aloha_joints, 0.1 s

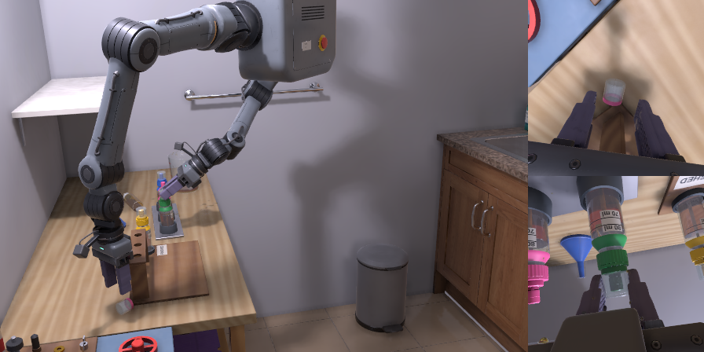R joints 42 -1 -117 85 27 -51 -121, 320 235 140, 58 57 -58, -71 71 0, 29. L joints 54 94 -129 87 -16 8 -11, 93 648 79, -1 -4 -100, 99 -11 0, 46. Torso joints 657. Base. Camera -843 1400 717, 53 -79 -31, -84 -55 -3
[0.937, 1.649, -2.251, 1.520, -0.271, 0.134, -0.187, 0.49, 0.730, -0.020, -2.041, 1.479, 0.480, -0.899, -2.109, 0.31, 0.657, 0.000, 0.000, 0.000]

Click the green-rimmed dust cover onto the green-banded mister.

[0.938, 1.655, -2.248, 1.523, -0.276, 0.133, -0.191, 0.49, 0.715, -0.021, -2.032, 1.453, 0.450, -0.883, -2.094, 0.00, 0.656, 0.000, 0.000, 0.000]
